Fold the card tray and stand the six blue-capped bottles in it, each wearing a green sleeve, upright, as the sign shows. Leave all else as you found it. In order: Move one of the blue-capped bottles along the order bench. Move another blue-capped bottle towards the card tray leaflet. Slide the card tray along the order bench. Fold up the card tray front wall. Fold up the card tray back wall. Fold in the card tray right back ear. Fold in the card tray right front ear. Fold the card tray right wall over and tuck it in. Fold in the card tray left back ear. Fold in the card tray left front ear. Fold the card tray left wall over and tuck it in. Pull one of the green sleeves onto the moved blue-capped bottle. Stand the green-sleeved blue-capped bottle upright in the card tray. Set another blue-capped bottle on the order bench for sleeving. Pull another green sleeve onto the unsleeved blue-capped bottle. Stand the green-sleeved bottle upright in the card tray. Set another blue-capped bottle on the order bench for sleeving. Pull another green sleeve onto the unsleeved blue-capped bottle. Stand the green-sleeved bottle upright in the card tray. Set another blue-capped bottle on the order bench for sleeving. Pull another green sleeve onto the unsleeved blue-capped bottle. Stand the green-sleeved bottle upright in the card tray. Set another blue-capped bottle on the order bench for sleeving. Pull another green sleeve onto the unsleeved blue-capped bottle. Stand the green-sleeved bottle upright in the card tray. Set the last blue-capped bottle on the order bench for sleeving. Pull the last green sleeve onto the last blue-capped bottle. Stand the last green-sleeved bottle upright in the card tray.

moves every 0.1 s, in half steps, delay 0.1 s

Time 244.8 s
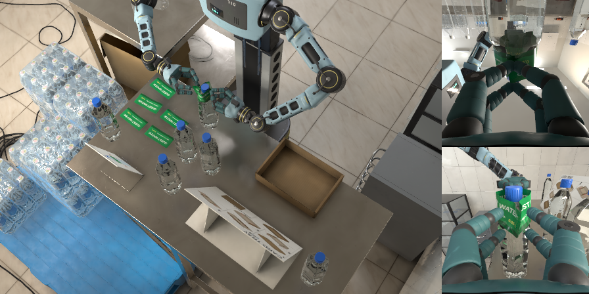C562 R446908536579500439439500421031t518476631i519523631m481523631r481477631e394894644 L467903520421500561439500421000t518503631i519493631m481491630r481502630e574864505

L498506504t500487493i500520489m500519490r500481488
L502508502t501482489i500528483m500526484r500474482
L504510502t501481489i500529482m500528483r500473481
L504510500t501481488i500529481r500472480
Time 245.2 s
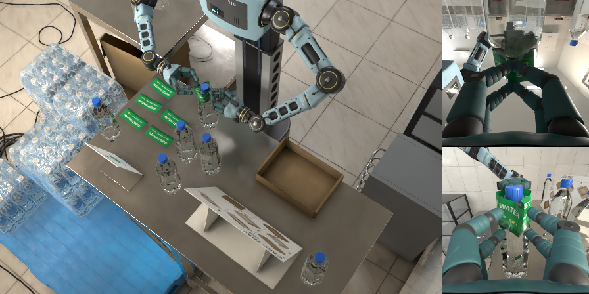C562 R447908536579500439439500421031t518476631i519523631m481523631r481477631e394894644 L467904520421500561439500421000t518503630i519493631m481492630r481502630e573864505

L504510500t500480488i500530480m500529482
L504512500i500531479m500530481r500471479
L504512500t500479487i500532478m500530480r500470478
L504512500i500533477m500531479r500469476
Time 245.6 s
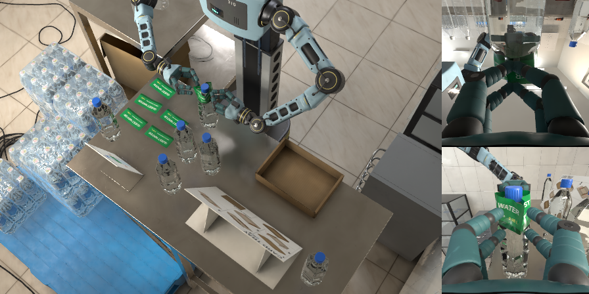C562 R447908536579500439439500421031t518476631i519523631m481523631r481477631e394894644 L468906520421500561439500421000t518502630i519493631m481492630r481502630e573865505

L504510500t501478486i500534476m500532478r500468475
L504510500t501477485i500535475m500533477r500467474
L504510500i500535474m500534476r500467473
L502508500t501476484i500536473m500535475r500466472
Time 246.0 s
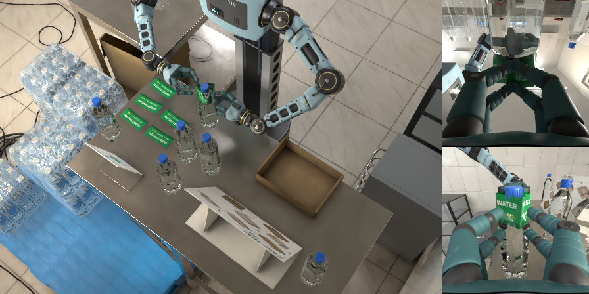C562 R447908536579500439439500421031t518476631i519523631m481523631r481477631e394894644 L468907519421500561439500421000t518502630i519493631m481492630r481502630e573865505

Lt501476483i500537471m500535473r500465470
Lt501475482i500538470m500536472
Li500539469m500537471r500464468
Lt500474482i500539468m500538470r500463467
Lt500474481i500540467m500538469r500462466
R500498502 Lt500473480i500541465m500539468r500462465
R504496498 L506498500i500541464m500539466r500461463
R510494496 L510496496t501473480i500541465m500539467r500462464
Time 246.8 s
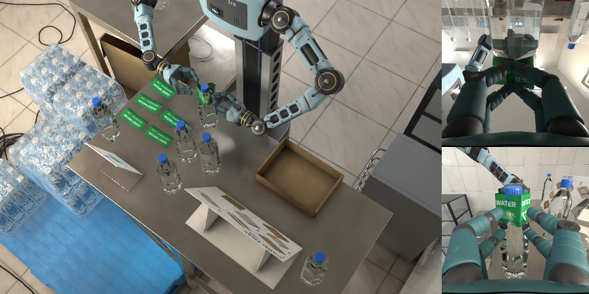C562 R447908536579500439439500421031t518476631i519523631m481523631r481477631e394894644 L469908519421500561439500421000t518502629i519493631m481492630r481501630e573866505

R514494492 L510494498t501483488i500531477m500530479r500472477
R516494492 L506492500t501504498i500507494m500506495r500498495
R516492490 L500492504t500519501i500487500m500487501r500519501
R516492490 L498492504t500519502i500483502m500485502r500520502
